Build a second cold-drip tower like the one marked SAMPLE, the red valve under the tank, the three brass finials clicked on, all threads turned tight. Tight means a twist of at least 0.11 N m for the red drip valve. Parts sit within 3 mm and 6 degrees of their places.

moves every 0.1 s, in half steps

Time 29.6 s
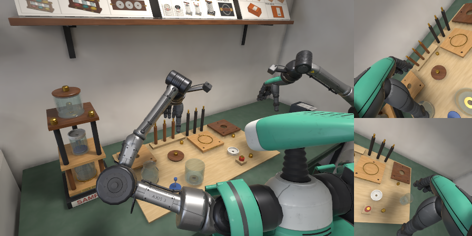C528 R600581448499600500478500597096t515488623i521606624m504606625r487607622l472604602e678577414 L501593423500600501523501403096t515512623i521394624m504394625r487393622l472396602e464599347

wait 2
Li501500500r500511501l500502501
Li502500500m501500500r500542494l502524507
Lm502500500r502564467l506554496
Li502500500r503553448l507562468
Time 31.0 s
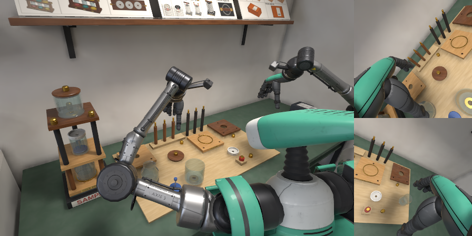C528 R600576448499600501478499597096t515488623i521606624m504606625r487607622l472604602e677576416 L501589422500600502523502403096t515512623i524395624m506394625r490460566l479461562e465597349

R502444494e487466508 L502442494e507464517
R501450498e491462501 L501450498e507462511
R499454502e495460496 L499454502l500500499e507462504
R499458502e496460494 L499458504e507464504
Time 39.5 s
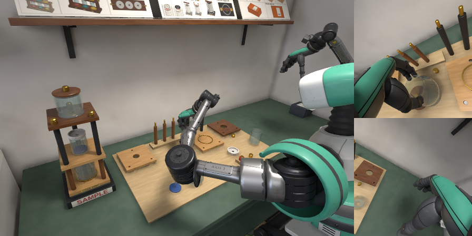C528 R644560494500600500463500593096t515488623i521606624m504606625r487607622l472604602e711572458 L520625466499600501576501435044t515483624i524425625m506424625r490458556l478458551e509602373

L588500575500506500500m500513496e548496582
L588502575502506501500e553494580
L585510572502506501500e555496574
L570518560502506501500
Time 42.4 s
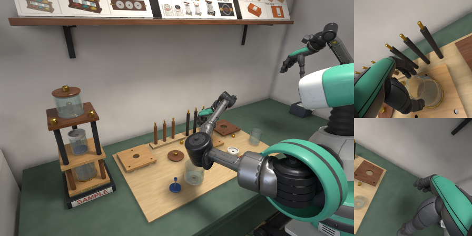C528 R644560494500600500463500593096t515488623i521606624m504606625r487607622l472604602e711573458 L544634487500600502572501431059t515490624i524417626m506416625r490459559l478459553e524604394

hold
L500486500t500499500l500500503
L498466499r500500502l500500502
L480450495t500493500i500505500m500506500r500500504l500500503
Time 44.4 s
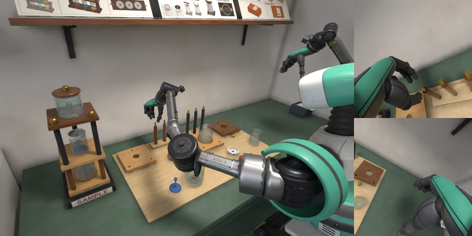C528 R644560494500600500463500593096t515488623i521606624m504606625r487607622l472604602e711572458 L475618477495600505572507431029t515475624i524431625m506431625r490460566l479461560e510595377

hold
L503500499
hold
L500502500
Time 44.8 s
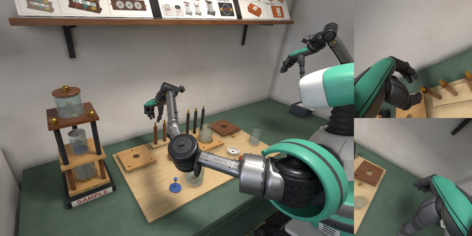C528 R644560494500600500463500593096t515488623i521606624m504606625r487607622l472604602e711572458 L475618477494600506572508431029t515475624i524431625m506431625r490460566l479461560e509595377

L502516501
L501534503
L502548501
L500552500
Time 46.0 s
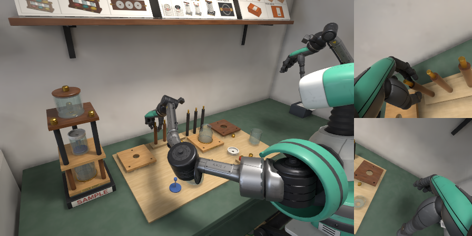C528 R644560494500600500463500593096t515488623i521606624m504606625r487607622l472604602e711572458 L475632478494600506572508431024t515472624i524433625m506433625r490460566l479461560e510602375

L500498500t500496500i500504500m500504500
Lt500496500i500504500m500504500
Li500504500m500504500
Lt499497500i500504500m500504500
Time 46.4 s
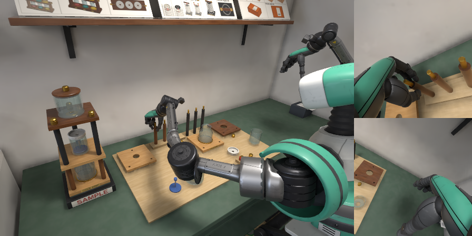C528 R644560494500600500463500593096t515488623i521606624m504606625r487607622l472604602e711572458 L475632478494600506572508431015t516468624i524438625m506438625r490460566l479461560e510602375

Lt499496500i500504500m500504500
Li500504500m500504500
Lt500501500i500505500m500499500
Lt501496498i500501499m500501499r500500499l500500499
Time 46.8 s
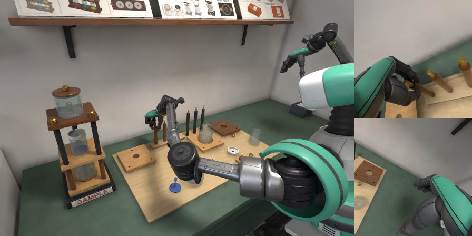C528 R644560494500600500463500593096t515488623i521606624m504606625r487607622l472604602e711572458 L475632478494600506572508431013t515468625i524441626m506440625r490460566l479461560e510602375

Lt501491497i499502498m500503498r500500497l500500497
L500496500i499500499m500503499l501500497
L500480500t500493498i499502499r500500497
L504460499t500494499r500500497l501499498e497480501
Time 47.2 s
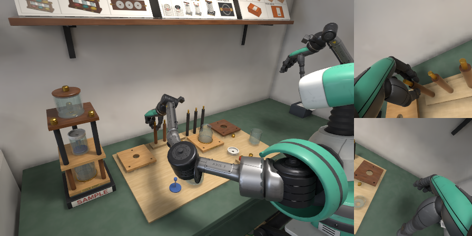C528 R644560494500600500463500593096t515488623i521606624m504606625r487607622l472604602e711572458 L475630478495600506572508431011t515466624i524440625m506439625r490460563l479461557e510602375

L527446496501498498500t500495499i499504499m500504499l500500498e496476499
L553442493501496498500r500500497l500500498e496478499
L581448498500490500500r500500497l500500498e502486507
L597460508499484502500t500493498i500503499l500499498e511488525
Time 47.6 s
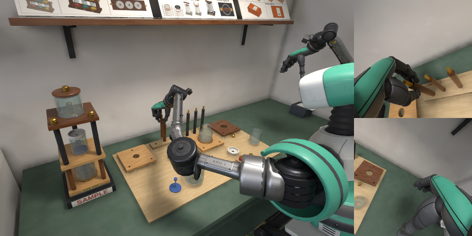C528 R644560494500600500463500593096t515488623i521606624m504606625r487607622l472604602e711572458 L487620477495600506575508434011t515466624i523441625m506440625r490460560l479460554e509598375

L605482528498476499500t500492497m500504498r500499498l500499498e527492550
L601494543498472499500t500491497i500504499r500499498l500499498e542490567
L601504552500470500500l500499498
L601508552500472500500m500505498r500499498
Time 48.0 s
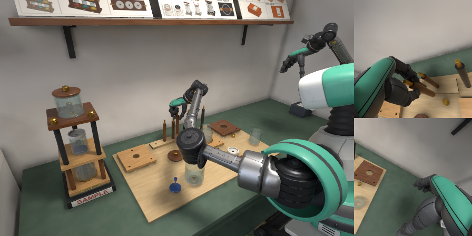C528 R644560494500600500463500593096t515488623i521606624m504606625r487607622l472604602e711573458 L507619486494600505586508449011t515466624i524441625m506440625r490459557l478459552e516596387

L601506550500474500500l500499499
L603506546500478500500
L604506542500480500500r499499499
L601508539500482500500e580484557
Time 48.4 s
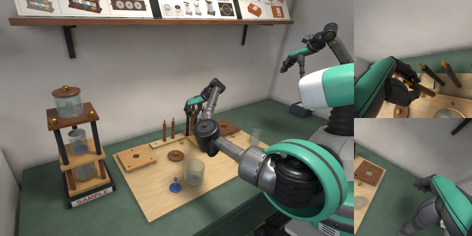C528 R644560494500600500463500593096t515488623i521606624m504606625r487607622l472604602e711573458 L527621495494600504593507463011t515466624i524441625m506440625r490458556l478458551e531595401

L583516531499486502500
L557524520499492502500
L526520509500496500500
L508508503
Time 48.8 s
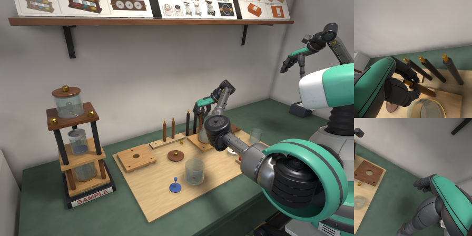C528 R644560494500600500463500593096t515488623i521606624m504606625r487607622l472604602e711573458 L537624499493600503595508469011t515466624i524441625m506440625r490458556l478458551e541594408

L500500500
hold
hold
L500500500
L500502500497500501500
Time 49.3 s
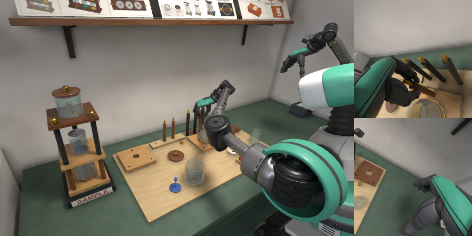C528 R644560494500600500463500593096t515488623i521606624m504606625r487607622l472604602e711573458 L537625499493600503595507468011t515466624i524441625m506440625r490458556l478458551e541594408

L502504501
L502504501497500503500
L500506500
L501508498
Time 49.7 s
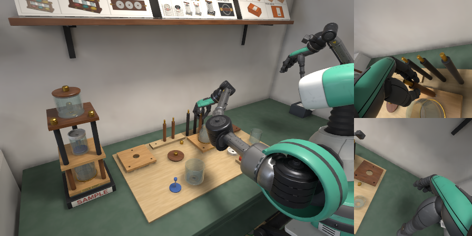C528 R644560494500600500463500593096t515488623i521606624m504606625r487607622l472604602e711573458 L537626499492600501594508468011t515466624i524441625m506440625r490458556l478458551e543594409

L501512498
L500512500
L500508500
hold
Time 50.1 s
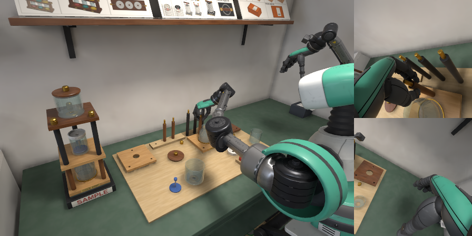C528 R644560494500600500463500593096t515488623i521606624m504606625r487607622l472604602e711573458 L537628499492600501594508468011t515466624i524441625m506440625r490458556l478458551e542595408

hold
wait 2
L500506500
L500514500t501494498i499503499m500504498
Lt500498500i500501500m500501500
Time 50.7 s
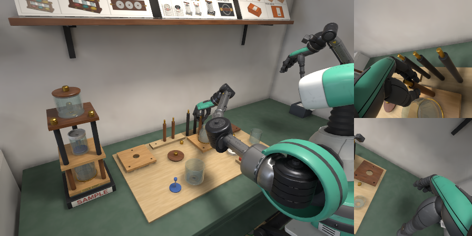C528 R644560494500600500463500593096t515488623i521606624m504606625r487607622l472604602e711573458 L537630499492600501594508468011t515466624i524441625m506440625r490458556l478458551e542596408

Lt500501500i500499500m500499500
Lt500501500i500498500m500498500
L501500498t500502500i500498500m500498500
Lt500502500i500497500m500497500
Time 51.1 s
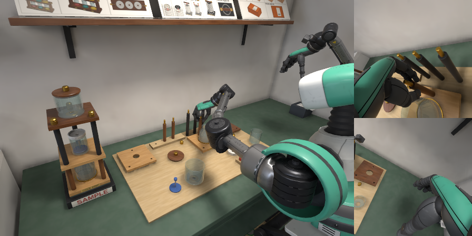C528 R644560494500600500463500593096t515488623i521606624m504606625r487607622l472604602e711573458 L537630499492600501594508468015t515468624i524439625m506438625r490458556l478458551e542597408

Lt500505500i500494500m500495500r500501501l500501501
Lt500505500i500494500m500495500r501503503l500500503
Lr500502506l500501504
Lr500501505l501502506
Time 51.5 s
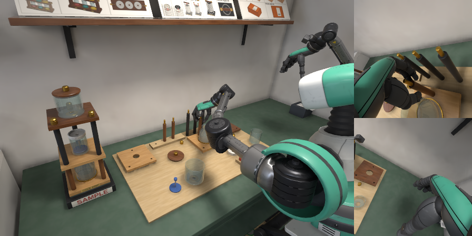C528 R644560494500600500463500593096t515488623i521606624m504606625r487607622l472604602e711573458 L537630499492600501594508468026t515473624i524433625m506432625r490460560l478459554e542597408

L500494500t500501500
L500476500r500500502l500500502
L500454500r500500502l500500502
L500436500r500500502e503456503
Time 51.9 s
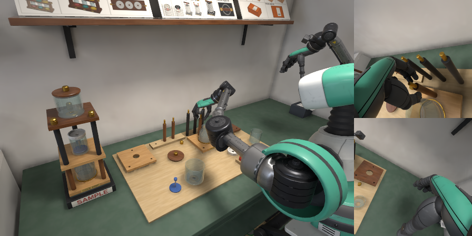C528 R644560494500600500463500593096t515488623i521606624m504606625r487607622l472604602e711573458 L537624499492600501594508468026t515474624i524432625m506432625r490460563l478460558e543595409

L496432499500502500500t500502500i500498500m500498500r500500502e496442499
L475434493500512500500r500500502e473450486
L445442487500522500500l501501501
L419452483501532498500
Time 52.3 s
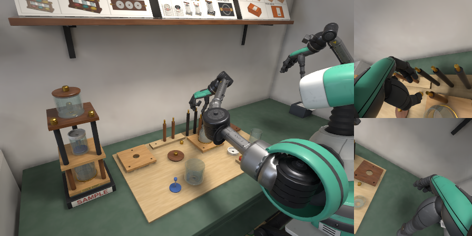C528 R644560494499600500463500593096t515488623i521606624m504606625r487607622l472604602e711572458 L530612498491600502591509459030t515475624i524431625m506430625r490460565l478461560e538586406

L410462479501536498500
L403476475501538498500
L402484471503538499500
L397500467503538499500e429514431
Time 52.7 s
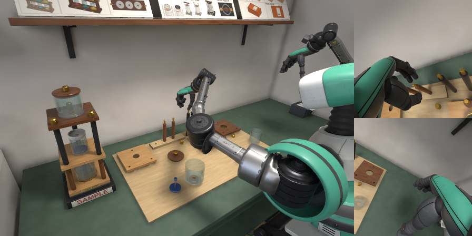C528 R644560494500600500463500593096t515488623i521606624m504606625r487607622l472604602e711572458 L511607492493600505577508437030t515475624i524430625m506430625r490460566l479461560e523587395

L396512464501538498500e437516430
L395524466501538498500
L402532471501536498500
L423542478501528498500
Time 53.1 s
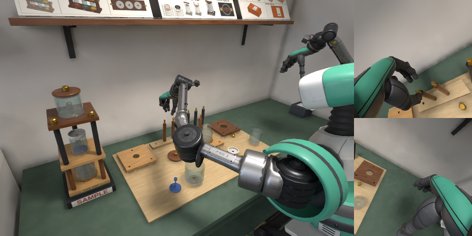C528 R644560494500600500463500593096t515488623i521606624m504606625r487607622l472604602e711572458 L491612486496600506559508419030t515475624i524430625m506430625r490460566l479461560e513590383

L450542487501518498500
L477528494
hold
hold
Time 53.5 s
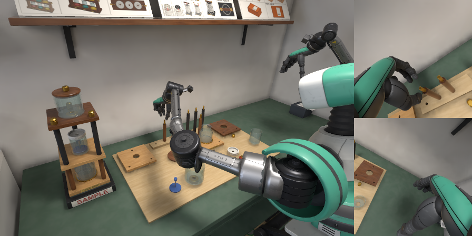C528 R644560494500600500463500593096t515488623i521606624m504606625r487607622l472604602e711572458 L487617485497600507554507416030t515475624i524430625m506430625r490460566l479461560e511594379

hold
hold
L502518501
L502536501
L501552498
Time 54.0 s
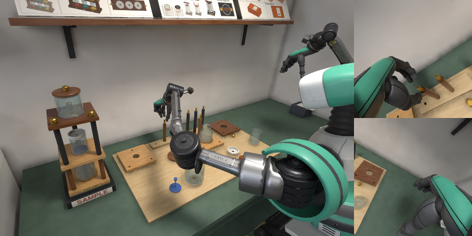C528 R644560494500600500463500593096t515488623i521606624m504606625r487607622l472604602e711572458 L487619485497600507554507416030t515475624i524430625m506430625r490460566l479461560e511595379

L500552500
L500552500
L500542500
L501526498e498506493
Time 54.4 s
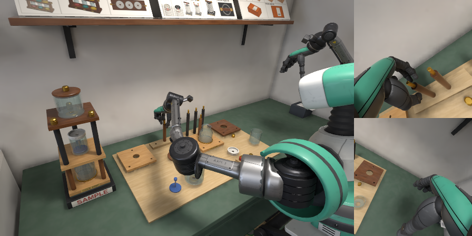C528 R644560494500600500463500593096t515488623i521606624m504606625r487607622l472604602e711572458 L487631485497600506555507416030t515475624i524430625m506430625r490460566l479461560e511600378

hold
L500500500
Lt500498500i499503500m500503500
L500500500t500495500i499505500m500505500
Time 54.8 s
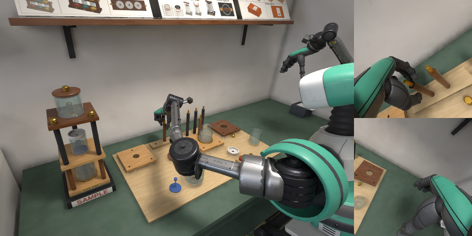C528 R644560494500600500463500593096t515488623i521606624m504606625r487607622l472604602e711572458 L487632485497600507555508417030t515475624i524431625m506430625r490460566l479461560e510600377

Lm500505500
Lt500496500i500505500m500505500
Lt500496500i500505500m500505500
Li500505500m500505500
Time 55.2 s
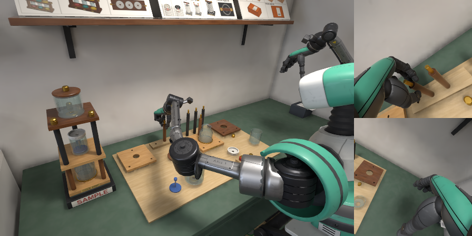C528 R644560494500600500463500593096t515488623i521606624m504606625r487607622l472604602e711572458 L487632485497600507555507417018t515470624i523437625m506437625r490460566l479461560e510600377

Lt500497500i500505500m500505500
Lt500496500i500505500m500505500
Lt500501500i500505500m500501500
Lt500498499i500501499m500502499
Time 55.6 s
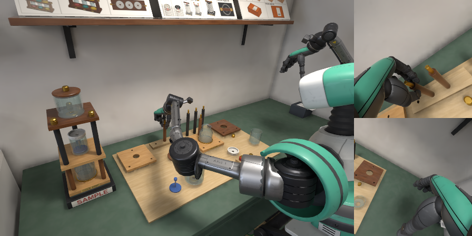C528 R644560494500600500463500593096t515488623i521606624m504606625r487607622l472604602e711572458 L487632485497600507555508417013t515469625i524442626m506441626r490460566l479461560e510600377

Lt501493498i500502499m500503498r500499499l500499498
Lt501489497i499502499m500504498r500500497l501500497
L500496500t501492498m500503499
L500480500m500504499r500500497l501500497
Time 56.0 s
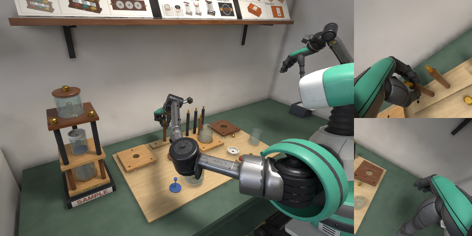C528 R644560494500600500463500593096t515488623i521606624m504606625r487607622l472604602e711572458 L487632485497600507555507417011t515468624i524442626m507441625r490460563l479461557e510600377

L505462498i499504498r500500497
L527450488500502500500m499504498l500500498
L556452479500504500500t500492498m499504498r500500497l500500498
L580460470500506500500l500500498
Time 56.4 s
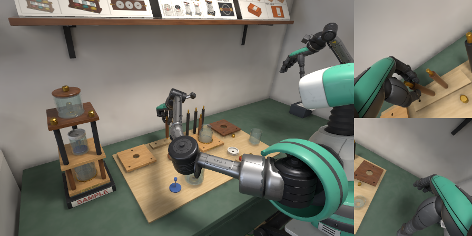C528 R644560494500600500463500593096t515488623i521606624m504606625r487607622l472604602e711572458 L492624483497600507554508416011t515468624i523442625m506442625r490460560l479461555e509597376

L595470465500512500500t500491498m500504498r500499497l500499498
L602482463500520500500t501490497i500504499m500505498l500499498e485498469
L603492464500526500500
L603498464498524499500r500499499l500499498
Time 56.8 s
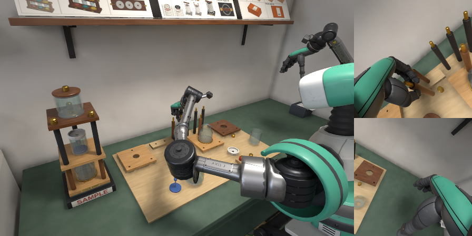C528 R644560494500600500463500593096t515488623i521606624m504606625r487607622l472604602e711572458 L511620476496600508543509410011t515467624i524442625m506441625r490459558l478460552e507597370

L605502464499518497500i499505499r500499499
L607502465499510497500
L605506466498506499500
L586516472498504499500r499499499l500499500
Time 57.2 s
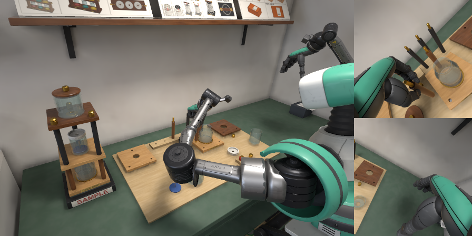C528 R644560494500600500463500593096t515488623i521606624m504606625r487607622l472604602e711572458 L530620471497600508536509407011t515467624i524442626m506441625r490459557l478459551e506599369

L558528480
L529522491
Le498498499
hold
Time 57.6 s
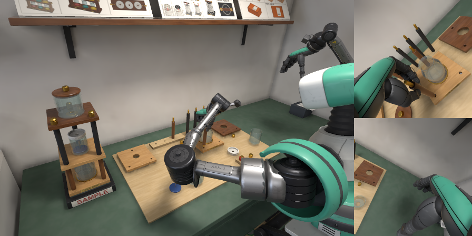C528 R644560494500600500463500593096t515488623i521606624m504606625r487607622l472604602e711572458 L540624467498600508535508407011t515467624i524442626m506441625r490458556l478458551e507601370

hold
L501500498
hold
L500504500501500498500
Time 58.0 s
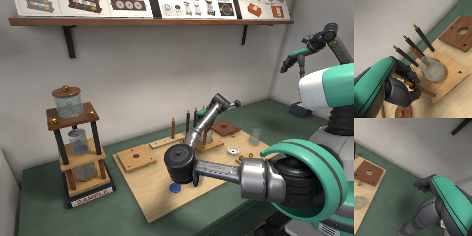C528 R644560494500600500463500593096t515488623i521606624m504606625r487607622l472604602e711573458 L540624467498600508534508406011t515467624i524442626m506441625r490458556l478458551e507600369

L499508502
L499510502
L499510502
L500512500
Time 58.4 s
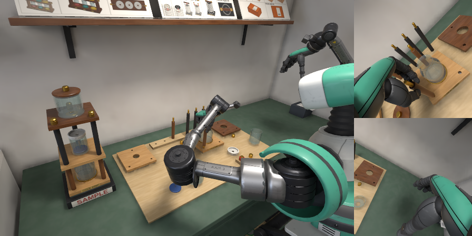C528 R644560494500600500463500593096t515488623i521606624m504606625r487607622l472604602e711573458 L540626468499600508535508406011t515467624i524442626m506441625r490458556l478458551e507601369

L500512500
hold
hold
hold
L501508498
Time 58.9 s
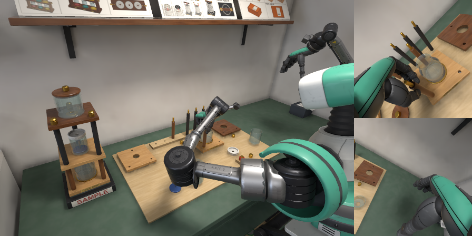C528 R644560494500600500463500593096t515488623i521606624m504606625r487607622l472604602e711573458 L540628468499600508535508406011t515467624i524442626m506441625r490458556l478458551e507602369

L501514498t500493498i499504498m500504498r500499500
L501514498t500498500i500501500m500501500
L500504500t500501500i500499500m500499500r500501500
Lt500501500i500498500m500498500r500501500
